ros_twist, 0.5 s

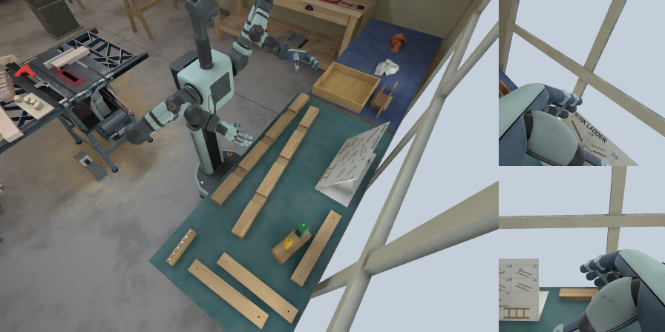R 476 -239 491, 31 72 -62, 94 -33 8, 80, tips 13 -7 104, 18 86 105, 3 86 106, -10 87 102. L 509 168 552, 85 -44 -30, -46 -89 -1, 81, tips 13 10 103, 18 -89 104, 3 -89 105, -11 -90 102. Base. Camera 871 -710 1206, -34 42 -84, 80 60 -2

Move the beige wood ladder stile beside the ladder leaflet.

right_twist: {linear: {x: 0.000, y: 0.002, z: 0.000}, angular: {x: 0.00, y: 0.00, z: 0.00}}
right_gripper: {position: 0.081}
right_thumb: {thumb_x: 0.000, thumb_y: 0.000, thumb_z: 0.000}
right_index: {index_x: 0.000, index_y: 0.000, index_z: 0.000}
right_middle: {middle_x: 0.000, middle_y: 0.000, middle_z: 0.000}
right_ring: {ring_x: 0.000, ring_y: 0.000, ring_z: 0.000}
left_twist: {linear: {x: 0.000, y: 0.002, z: 0.000}, angular: {x: 0.00, y: 0.00, z: 0.00}}
left_gripper: {position: 0.081}
left_thumb: {thumb_x: 0.000, thumb_y: 0.000, thumb_z: 0.000}
left_index: {index_x: 0.000, index_y: 0.000, index_z: 0.000}
left_middle: {middle_x: 0.000, middle_y: 0.000, middle_z: 0.000}
left_ring: {ring_x: 0.000, ring_y: 0.000, ring_z: 0.000}
cmd_vel: {linear: {x: 0.077, y: 0.126}, angular: {z: 0.031}}
